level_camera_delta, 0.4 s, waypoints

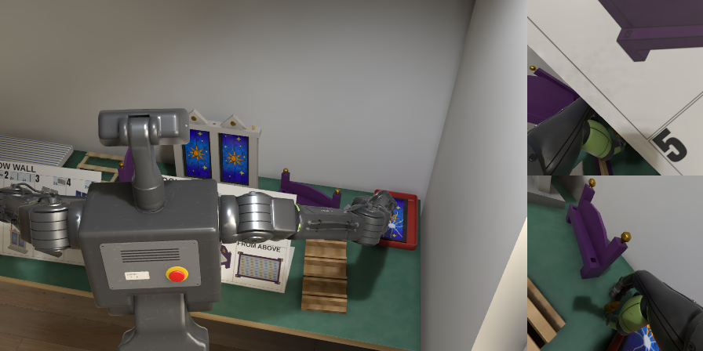R 333 1358 1398, -2 100 6, -19 -7 98, 28, tips 15 26 124, 24 68 125, 6 69 125, -10 40 66, -21 39 60. L -345 1354 1357, 3 100 6, -35 7 -93, 28, tips 15 -25 124, 23 -68 125, 6 -68 125, -10 -40 66, -21 -39 59. Base. Camera 1385, 1 64 77, 100 -1 0

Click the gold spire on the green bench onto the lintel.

R500499501500500500495t500504500i500495500m500495500r500500499l500500499 L500500500500500500495t500495500i500504500m500505500r500501499l500500499 B500500500
